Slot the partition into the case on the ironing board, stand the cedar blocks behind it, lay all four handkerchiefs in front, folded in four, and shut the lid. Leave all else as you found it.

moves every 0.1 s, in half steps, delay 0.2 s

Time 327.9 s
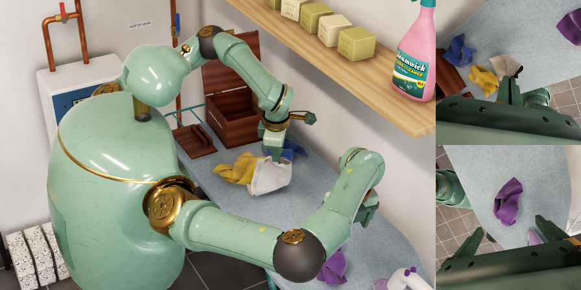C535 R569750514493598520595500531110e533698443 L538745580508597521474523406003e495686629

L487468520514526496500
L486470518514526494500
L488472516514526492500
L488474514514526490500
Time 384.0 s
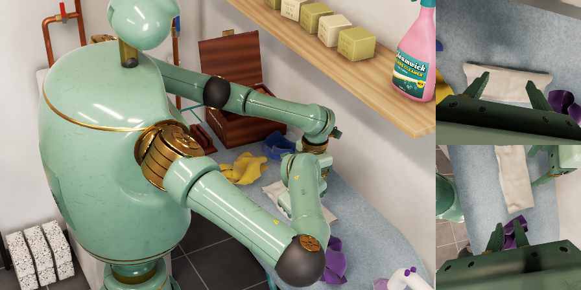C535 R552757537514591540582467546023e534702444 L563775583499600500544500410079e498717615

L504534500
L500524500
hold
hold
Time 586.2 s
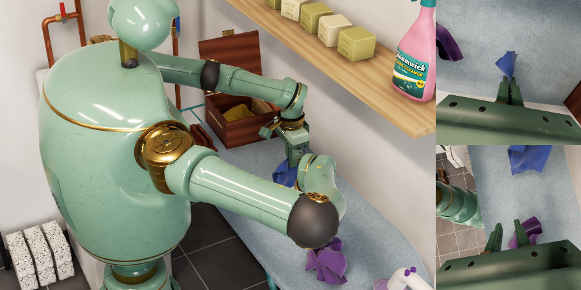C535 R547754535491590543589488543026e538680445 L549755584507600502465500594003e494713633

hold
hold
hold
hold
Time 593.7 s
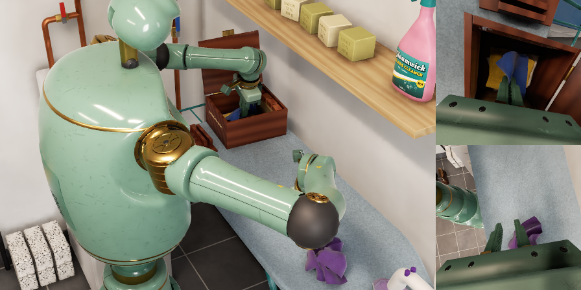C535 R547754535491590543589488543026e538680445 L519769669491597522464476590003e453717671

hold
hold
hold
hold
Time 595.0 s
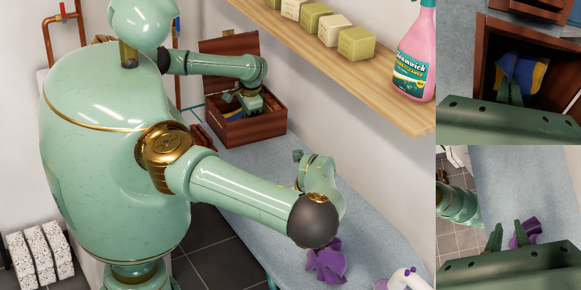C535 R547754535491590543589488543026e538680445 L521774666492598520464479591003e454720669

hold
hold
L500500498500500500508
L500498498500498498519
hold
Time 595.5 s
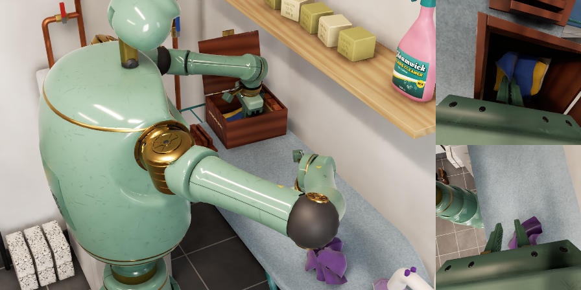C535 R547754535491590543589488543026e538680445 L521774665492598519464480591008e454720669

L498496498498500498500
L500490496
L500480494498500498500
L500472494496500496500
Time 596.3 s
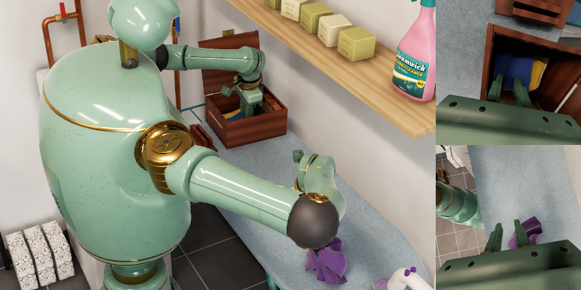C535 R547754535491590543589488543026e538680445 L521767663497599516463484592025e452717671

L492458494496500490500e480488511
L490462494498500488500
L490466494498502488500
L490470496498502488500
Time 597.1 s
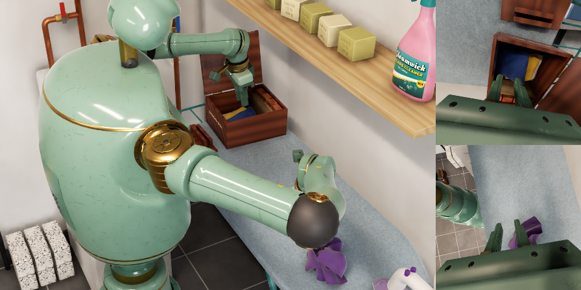C535 R547754535491590543589488543026e538680445 L518752661512599512462494592025e443712676

hold
L498494488496494498500
L495490476494488496500
L495486470494484494500
L495486468492484492503
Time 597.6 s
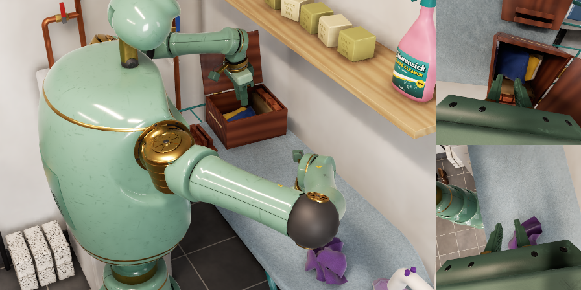C535 R547754535491590543589488543026e538680445 L518752661513599511460495592025e443711676

L495486468492484492500
L493488468492484494500
L495488468492482494500
L495488466490482494500
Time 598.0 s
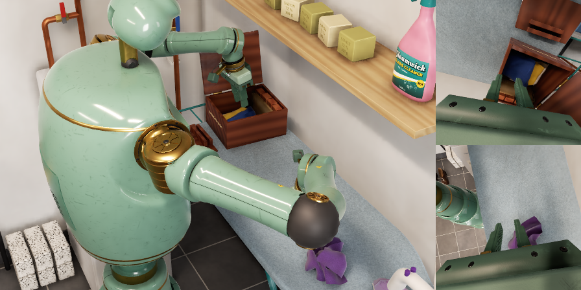C535 R547754535491590543589488543026e538680445 L517749654517598508450502586028e442710677

L495492466488482496500
L497498466486480498500
L499500466484478498500
L499500464484478498500
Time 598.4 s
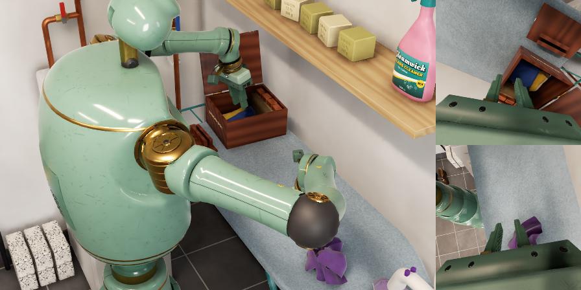C535 R547754535491590543589488543026e538680445 L516747647520598503439510579028e442710677

L497500462482478498500
L497500460482478498500
L497498458482476498500
L499498456480474499500
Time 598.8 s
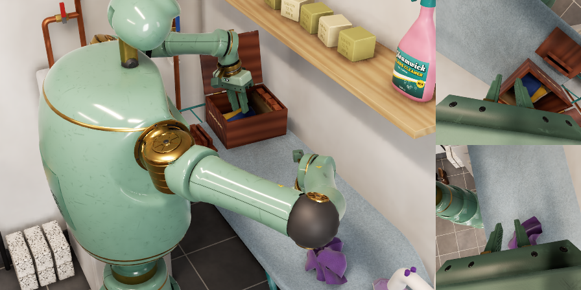C535 R547754535491590543589488543026e538680445 L516747640522598495427519566028e442710677

L499498456480474499500
L499498454480474499500
L499500454478474499500e498520492
L499500454476474499500
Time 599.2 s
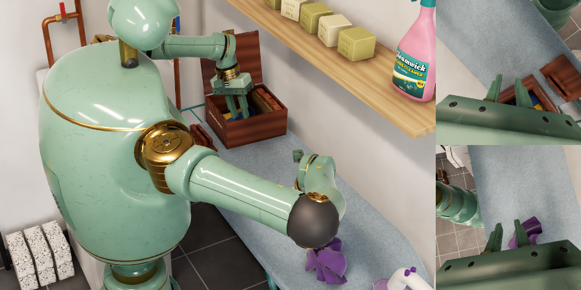C535 R547754535491590543589488543026e538680445 L516747630525596486417528547028e443712676

L499500456474474503500
L499502456472478505500
L499502456470480507500
L499502456470480507500
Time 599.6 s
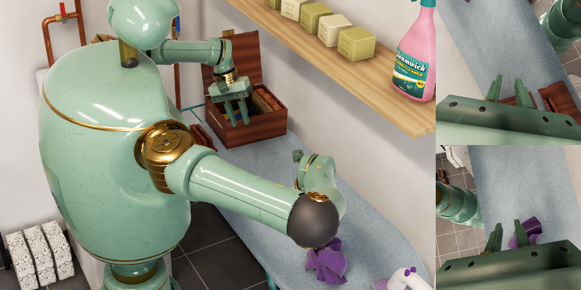C535 R547754535491590543589488543026e538680445 L516747621528593476409534525028e443715674

L497502458470480507500
L497502458472480507500
L499502458472480507500
L501500460472480507500
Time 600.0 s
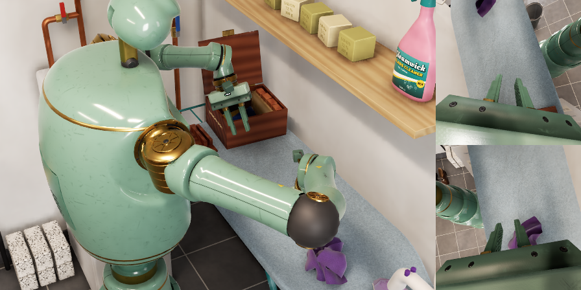C535 R547754535491590543589488543026e538680445 L516748611529587461406533503028e442719673

L501500462472480507500
L499502464474482505500
L499502464474484505500
L501502464474484503500
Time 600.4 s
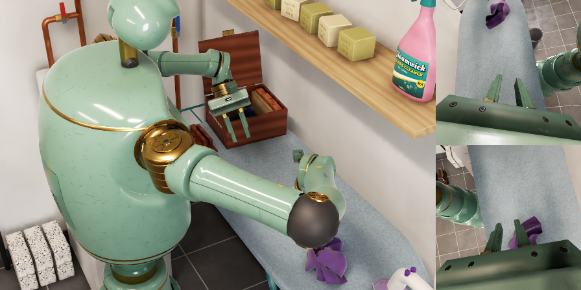C535 R547754535491590543589488543026e538680445 L516748603532580448405526482028e440723671

L501502464474486503500
L501504466474488501500
L501504470476490501500
L501504470478490501500
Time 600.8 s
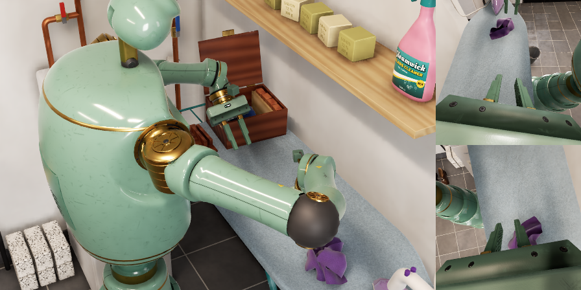C535 R547754535491590543589488543026e538680445 L516749595536570438407519467028e437729668

L501504472478490501500e483532476
L501504474480492501500
L501502476480492501500
L501502476482492498500
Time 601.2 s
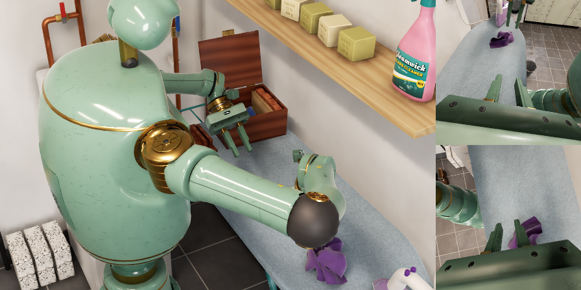C535 R547754535491590543589488543026e538680445 L517750589541559430410512458028e434735664

L501504478482492498500
L501502478482492500500
L501502480484492500500
L502502482484492500500
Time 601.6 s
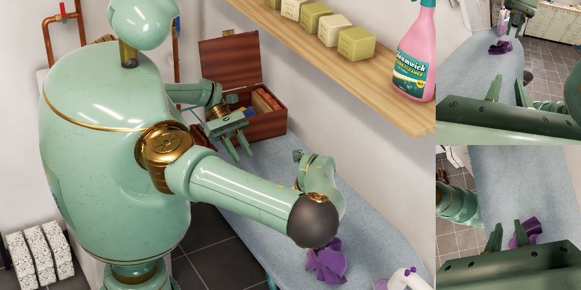C535 R547754535491590543589488543026e538680445 L517751583545548425413506451028e430740659

L500502488
L500500496
hold
hold
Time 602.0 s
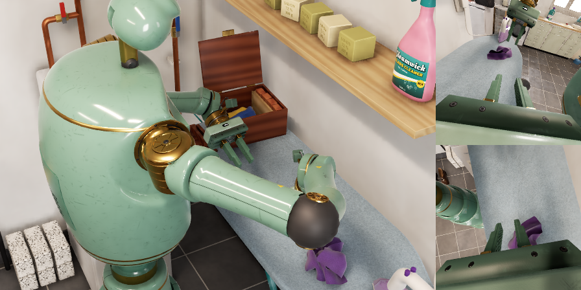C535 R547754535491590543589488543026e538680445 L518752580549541423415500447028e428743655

R502502502498492498503
R506504504496486496500
R508506506494482496500
R508506506494482498500
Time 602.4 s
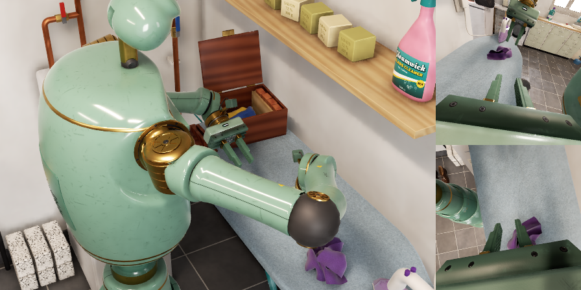C535 R547755535491590542588487546029e538680446 L518752580549541423415500447028e428743655

R510506504494482498500
R510506504494480496503
R510508506494478496500
R510508506492478494500
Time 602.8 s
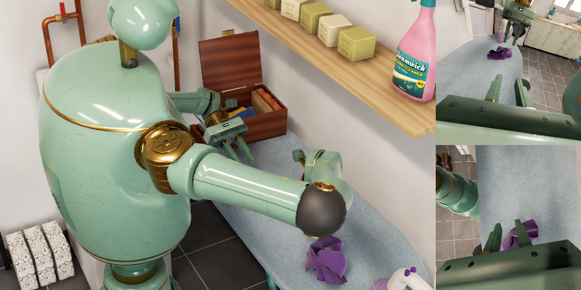C535 R549756536487592537580488558032e542679450 L518752580549541423415500447028e428743655

R512508506492476494500
R512508508492474494503
R514510508492472496500
R516510508490470494500
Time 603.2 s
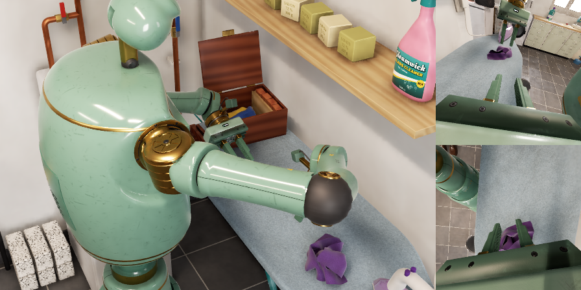C535 R552758538485595529569489572035e545677457 L518752580549541423415500447028e428743655

R516510508490470494500
R516512508490468494503
R516516508492468492500
R518518510494466490500
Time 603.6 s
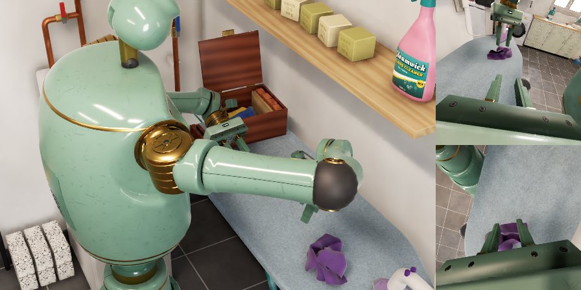C535 R555760540483597519551492586038e549676465 L518752580549541423415500447028e428743655

R518518508496466490500
R520518507496466490503
R520518509496466490500
R520518509496468490500e507494536
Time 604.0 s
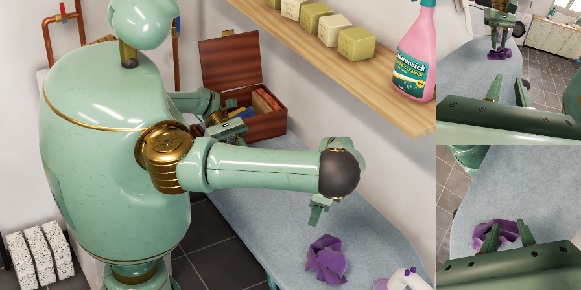C535 R559764541486598510527494596041e552676473 L518752580549541423415500447028e428743655

R518518508496470490500
R518516508496470490500
R516518508496470492500
R516516508498472492503e505514520
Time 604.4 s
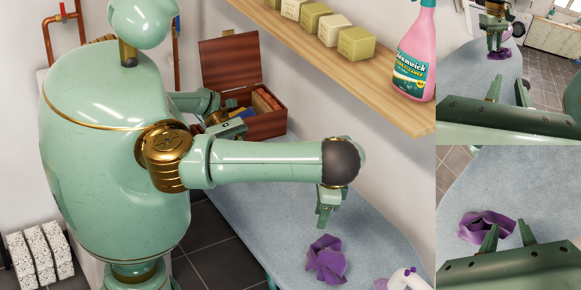C535 R564768543491600504503496600041e553676481 L518752580549541423415500447028e427743655

R514516508498474494500e502520506
R510516506500476496500e502520506
R508516504500478496500
R508518504500478494500
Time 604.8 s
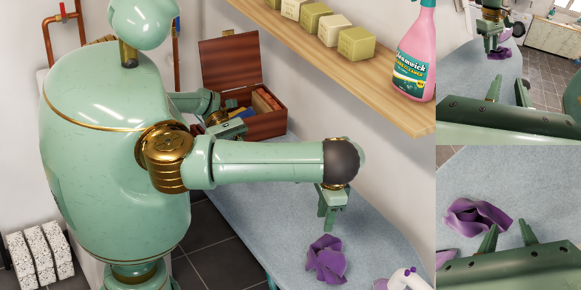C535 R567772545495600501483498598044e554679485 L518752580549541423415500447028e428743655

R508516504500480496500
R508514504500482496500
R508512504500482496500
R508512504500484496500
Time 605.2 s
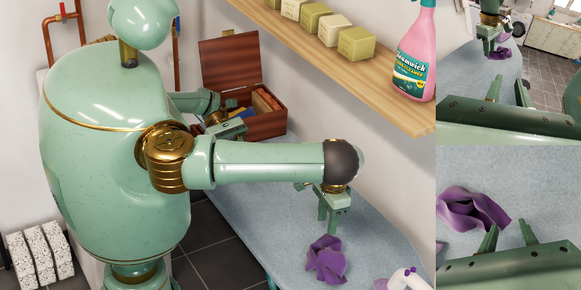C535 R569776546498600500468499595044e554681487 L518752580549541423415500447028e428743655

R504508502500490498500
hold
hold
hold
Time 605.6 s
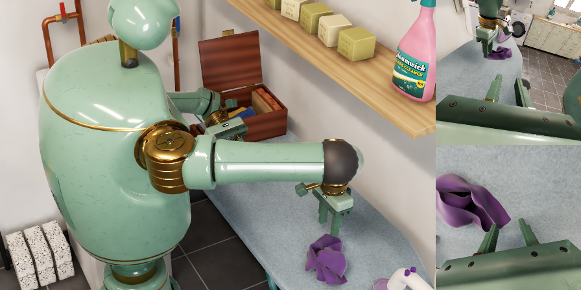C535 R570778547500600500458500591044e555682489 L518752580549541423415500447028e428743655

R500502498
R500508498500500500497
R500512498
R498514498498500500500
R498514500
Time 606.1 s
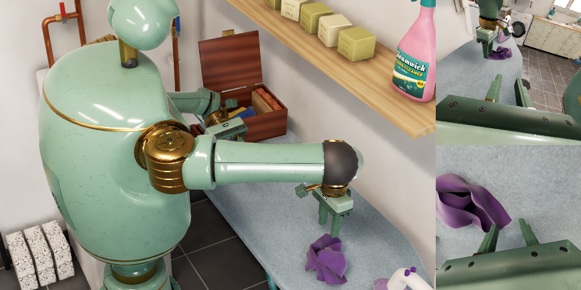C535 R570779546500600500459500591041e555683489 L518752580549541423415500447028e428743655

R498514500
R500512498
R500510498498502498500
hold
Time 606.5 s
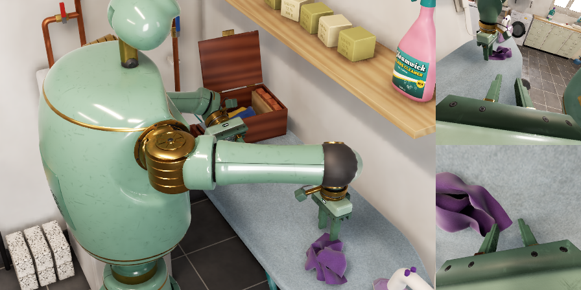C535 R570782546500600499459501591041e555685490 L518752580549541423415500447028e428743655

R498500500500500500500
hold
hold
hold
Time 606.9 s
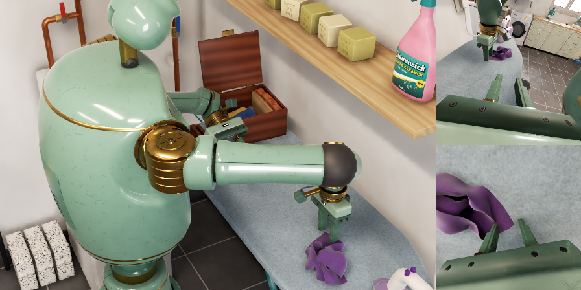C535 R570783546501600498459502591041e555685491 L518752580549541423415500447028e428743655

R500500500
R500502500
hold
R500502500
R500502500
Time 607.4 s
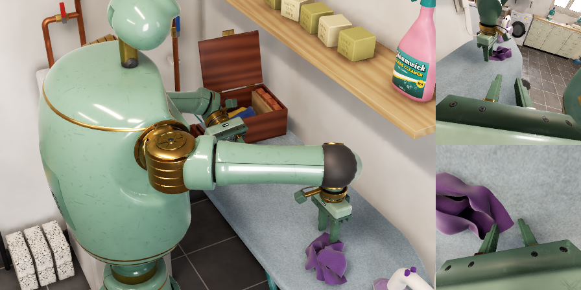C535 R570784546501600498459502591041e555686491 L518752580549541423415500447028e428743655

R498502500500500500491
hold
hold
hold
R498502500500500500492
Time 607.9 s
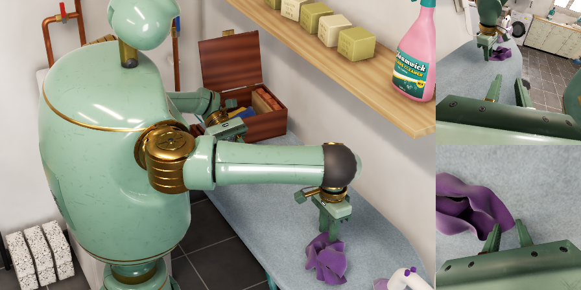C535 R570784546501600498459502591032e555686491 L518752580549541423415500447028e428743655

hold
R498502500500500500492
hold
R498502500500500502493
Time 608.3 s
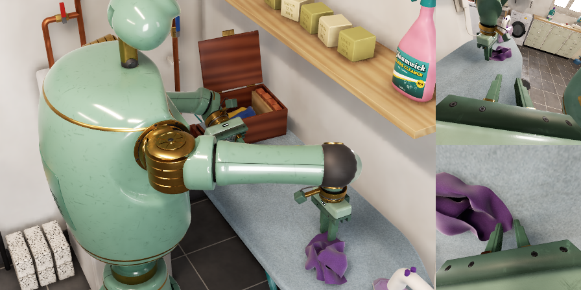C535 R570784546501600498459502591017e555686491 L518752580549541423415500447028e428743655

hold
R500502500502500500495
R500502500502500500495
hold
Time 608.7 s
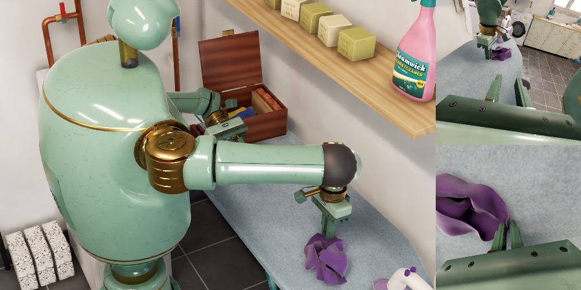C535 R570784546501600498459502591002e555686491 L518752580549541423415500447028e428743655

hold
hold
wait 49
R496486500500502500500
R494472502502506498500
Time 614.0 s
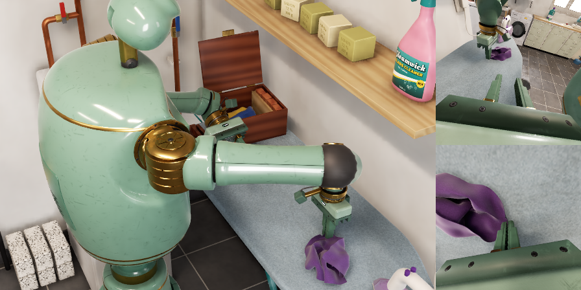C535 R570784546501600499459502591002e555686491 L517752580549541423415500447028e428743655

R492464502504508496500
R490462502504508496500
R490460502504510498500
R488458502504514498500
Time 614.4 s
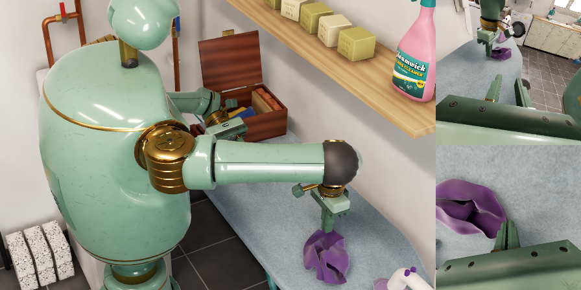C535 R569778546503600500463501593002e555683489 L518752580549541423415500447028e428743655

R486458500504518496500
R484454502504520494500
R482450502504522494500
R480448503504524496500
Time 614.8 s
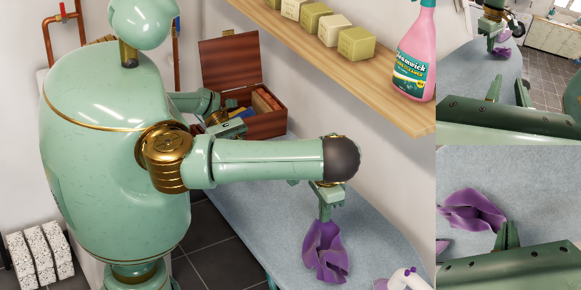C535 R566769547506600503474499597002e554677485 L518752580549541423415500447028e428743655

R478450505504528498500
R476450505504530498500
R476450507504532498500
R474450509504534500500
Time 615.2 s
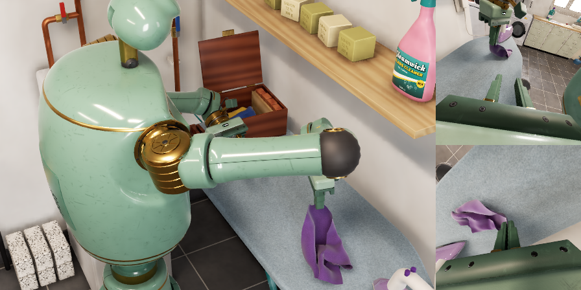C535 R562758547509599505493496600002e553671482 L518752580549541423415500447028e428743655

R472448509504534500500
R472446507504536500500
R472446507504536500500
R472448509504536500500
